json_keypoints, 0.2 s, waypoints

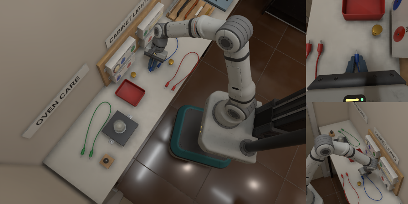R 527 -122 15, 8 44 -89, 98 -18 0, 13. Base. Camera 440 406 1036, 2 -32 -95, -96 -26 6
{"arm": {"points": [517.7, -174.8, 122.6, 511.1, -119.2, 15.2, 543.2, -124.9, 15.2]}, "base": [0.0, 0.0, 0.000]}

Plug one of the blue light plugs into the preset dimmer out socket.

{"arm": {"points": [518.1, -169.1, 137.4, 517.0, -114.8, 30.0, 536.7, -118.1, 29.9]}}
